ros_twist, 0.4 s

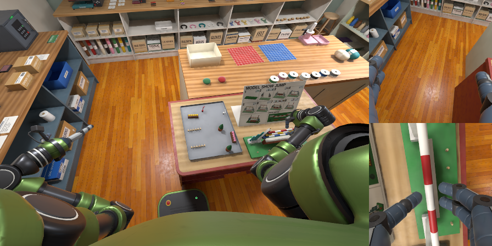R 392 -693 168, -9 -17 -98, -100 2 9, 23, tips 0 -20 145, 12 20 147, -12 19 146. L 419 399 409, 81 14 -58, 17 -98 0, 126, tips 0 75 145, 12 -74 147, -12 -74 147. Base. Camera 99 -12 904, 51 -8 -86, -16 -99 0

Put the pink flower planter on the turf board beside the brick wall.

right_twist: {linear: {x: 0.000, y: 0.001, z: 0.049}, angular: {x: 0.00, y: 0.00, z: 0.00}}
right_gripper: {position: 0.024}
right_thumb: {thumb_x: 0.000, thumb_y: 0.000, thumb_z: 0.000}
right_index: {index_x: 0.000, index_y: 0.000, index_z: 0.000}
right_middle: {middle_x: 0.000, middle_y: 0.000, middle_z: 0.000}
left_twist: {linear: {x: 0.000, y: 0.000, z: 0.000}, angular: {x: 0.00, y: 0.00, z: 0.00}}
left_gripper: {position: 0.126}
left_thumb: {thumb_x: 0.000, thumb_y: 0.000, thumb_z: 0.000}
left_index: {index_x: 0.000, index_y: 0.000, index_z: 0.000}
left_middle: {middle_x: 0.000, middle_y: 0.000, middle_z: 0.000}
cmd_vel: {linear: {x: 0.000, y: 0.000}, angular: {z: 0.000}}
